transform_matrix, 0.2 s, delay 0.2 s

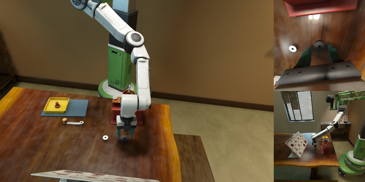R 599 478 44, 0 0 -100, -62 78 0, 56. Base. Camera 1127 753 800, -72 -33 -61, -49 87 11
matrix: -0.782 -0.624 0.002 0.599 -0.624 0.782 -0.003 0.478 0.001 -0.004 -1.000 0.044; gripper: 0.056
base: 0.000 0.000 0.000

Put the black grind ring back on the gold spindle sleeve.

matrix: -0.782 -0.624 0.002 0.599 -0.624 0.782 -0.004 0.478 0.001 -0.004 -1.000 0.019; gripper: 0.033
